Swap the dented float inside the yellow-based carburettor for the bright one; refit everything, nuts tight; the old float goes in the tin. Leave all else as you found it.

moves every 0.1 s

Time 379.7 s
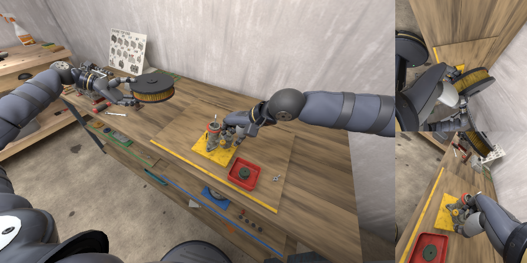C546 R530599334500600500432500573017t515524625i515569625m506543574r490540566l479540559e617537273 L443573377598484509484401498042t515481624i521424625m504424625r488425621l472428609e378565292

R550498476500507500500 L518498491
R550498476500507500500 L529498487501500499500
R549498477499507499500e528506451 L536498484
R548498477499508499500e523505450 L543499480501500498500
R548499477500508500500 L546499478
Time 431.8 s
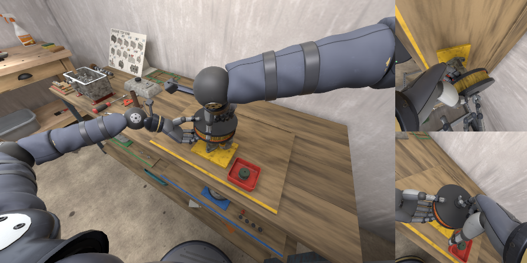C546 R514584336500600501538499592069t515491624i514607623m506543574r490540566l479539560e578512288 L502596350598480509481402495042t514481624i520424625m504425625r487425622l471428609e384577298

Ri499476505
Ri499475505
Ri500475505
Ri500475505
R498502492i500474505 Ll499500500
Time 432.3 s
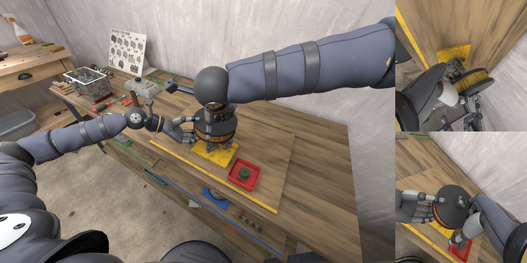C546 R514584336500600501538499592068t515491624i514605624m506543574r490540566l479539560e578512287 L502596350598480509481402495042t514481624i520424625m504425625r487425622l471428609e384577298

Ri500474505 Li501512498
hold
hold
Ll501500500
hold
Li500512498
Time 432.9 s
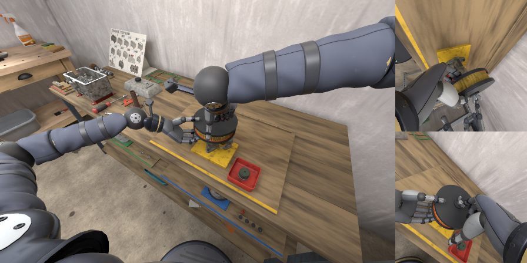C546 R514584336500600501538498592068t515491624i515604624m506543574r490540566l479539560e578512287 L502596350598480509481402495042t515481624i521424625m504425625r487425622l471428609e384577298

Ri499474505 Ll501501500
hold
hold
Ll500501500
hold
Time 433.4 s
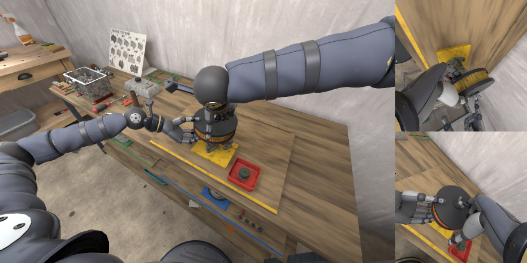C546 R514584337500600502539498592067t515491624i515602625m506543574r490540566l479539560e578512287 L502596350598480509481402495042t515481624i521424625m504425625r487425622l472428609e384577298

hold
hold
Lr501503500
hold
hold
hold
Ri499475504 Lt501478494
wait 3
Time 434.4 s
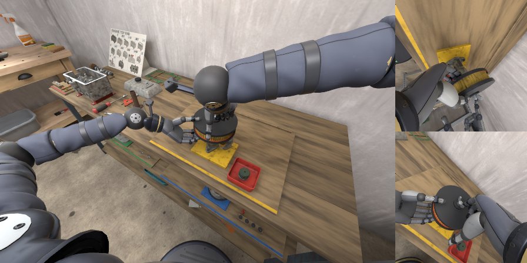C546 R514584337500600502539498592066t515491624i515602625m506543574r490540566l479539560e578512287 L502596350598481509481402495042t515481624i521424625m504425625r487426622l472428609e384577298

hold
Ri500476503 L500499498500500500500
Ri503487501
Ri501516498 Lt500478495
Ri500525497 Ll499501500
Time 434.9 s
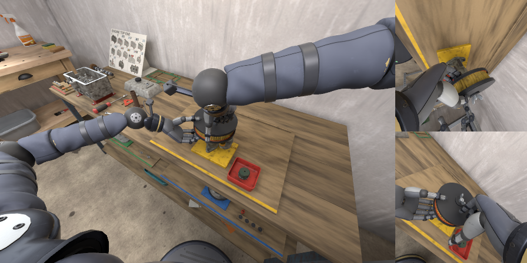C546 R513585335500600500539500592055t515491624i515578629m506543574r490540566l479539560e578512288 L502596350598481509481402495042t515481624i521424625m504425625r488425622l472428609e385577299

Ri500523496 L500500499500500500500
Ri500513497
Ri500513497 Ll500500499
Ri500514496
Ri500515496 Lt499480495i500511498m501507498
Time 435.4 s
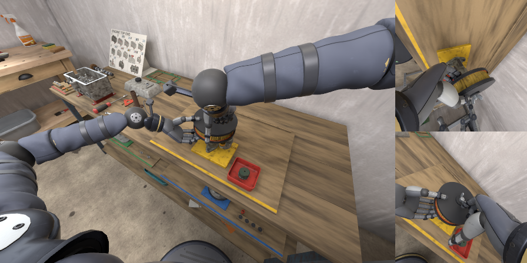C546 R513585335500600500538500592062t515491624i515594627m506543574r490540566l479539560e577512288 L502596350598481509482402494042t516481624i521424625m504425625r488425622l471428609e385577299

R505499503i500516495 Lt500491498i500505499m500503499r500501500l500500501
R511498504i500517494 L500500500t500501500i500499500m499500500r500499500l500500501
R513490505i500519494 Lt500502500i500498500m500499500r500498500l500499500
R510477504i500520493 Lt500503500i500498500m500497500r500497500l500497500
R504466495i500503499 Lt500504500i500497500m500496500r500496500l500495500
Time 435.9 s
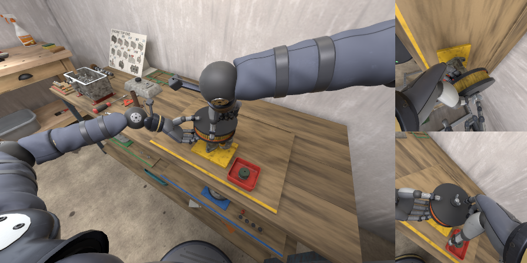C546 R517580335500600500539500592071t515491624i515612621m506543574r490540566l479539560e581511286 L502596350598481509482402495047t516484624i521422625m504422625r488423622l472427609e384577299

R500459486i500492503e505480483 Lt500509500i500491500m500491500r500490500l500486500
R499462476i500491504e505479481 L496500498t500510500m500492500r500490500l501487500
R500471467i500494502e506481481 L491501498501500499500t499507500
R501481468i500497501 L488502499l501498500
R500487475 L488502499l500498500
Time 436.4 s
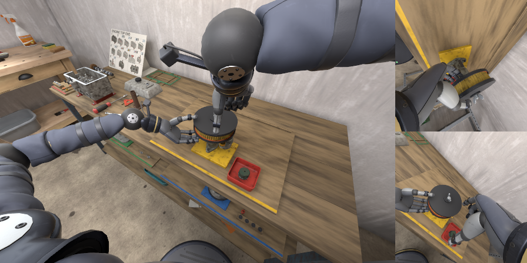C546 R517564324500600500539500592067t515491624i515603625m506543574r490540566l479539560e584501277 L500596350598480508481402494065t515494624i521413625m504413625r488412622l472412609e383577297

R500493486 L488502499
R500497495 L487503499
L483504499
L478505498
L469506497
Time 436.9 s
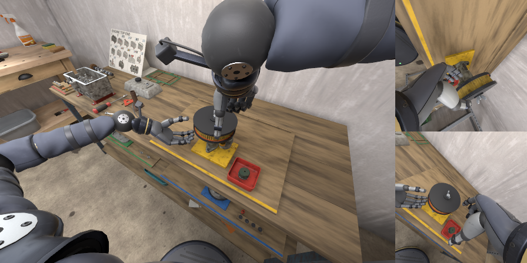C546 R517562319500600500539500592067t515491624i515602625m506543574r490540566l479539560e585500275 L492598349598480508481402494066t515494624i521413625m504413625r488412622l473412609e378575291

L461508496
L462507496
L471505497
L484503499
hold
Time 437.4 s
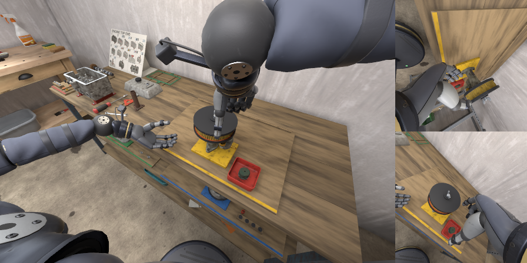C546 R517562319500600500539500592067t515491624i515602625m506543574r490540566l479539560e585500276 L475601348598480509481402494066t515494624i521413625m504413625r488412622l473412609e372568282

hold
hold
L500500499
hold
hold
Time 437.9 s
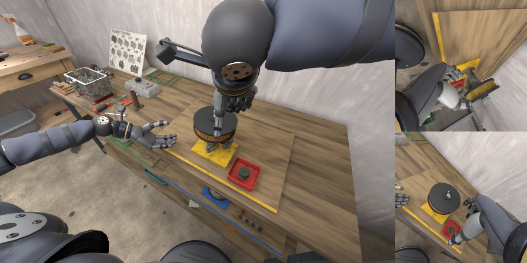C546 R517562319500600500539500592067t515491624i515602625m506543574r490540566l479539560e585500275 L474602348598480508481402494066t515494624i521413625m504413625r488412622l473412609e372568282

hold
hold
hold
hold
hold
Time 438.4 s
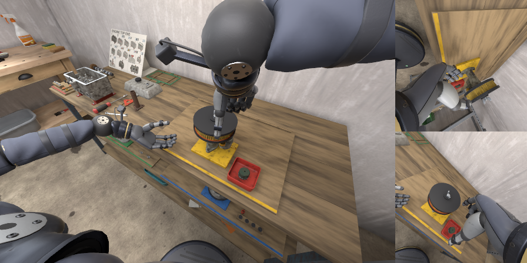C546 R517562319500600500539500592067t515491624i515602625m506543574r490540566l479539560e585500275 L474602348598480508481402494066t515494624i521413625m504413625r488412622l473412609e372568282

hold
hold
hold
hold
hold
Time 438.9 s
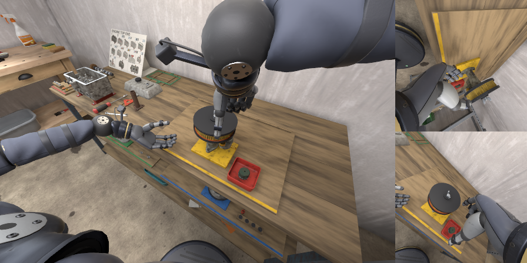C546 R517562319500600500539500592067t515491624i515602625m506543574r490540566l479539560e585500275 L474602348598480508481402494066t515494624i521413625m504413625r488412622l473412609e372568282

done
